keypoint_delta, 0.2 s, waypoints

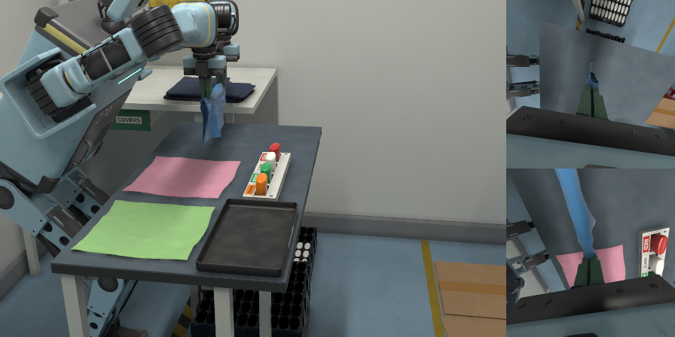R -138 474 1684, 0 100 1, 99 0 -17, 2. L -106 479 1881, 0 100 1, 99 0 -16, 2. Base. Camera 642, -1 38 93, 100 2 0

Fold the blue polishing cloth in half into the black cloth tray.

R500500468504500497496500499 L500500468496500501505500499 B500500500
